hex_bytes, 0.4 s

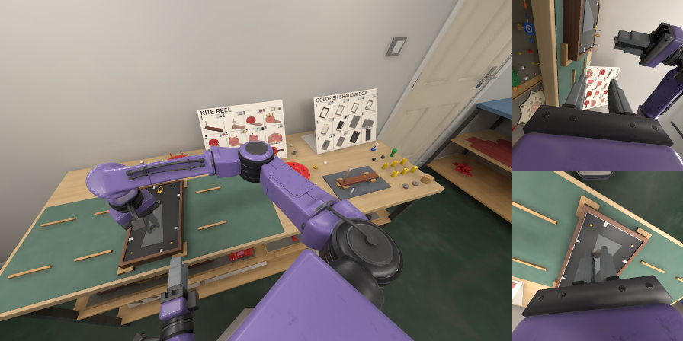R -325 495 253, 0 100 -1, -61 0 -79, 15. L -218 533 150, -31 8 95, -3 -100 8, 40. Base. Head -43 45. Camera 623, 0 71 71, 100 0 0

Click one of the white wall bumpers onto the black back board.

7FF8047FE800800800FFF80080080080080080093097381CA02800800
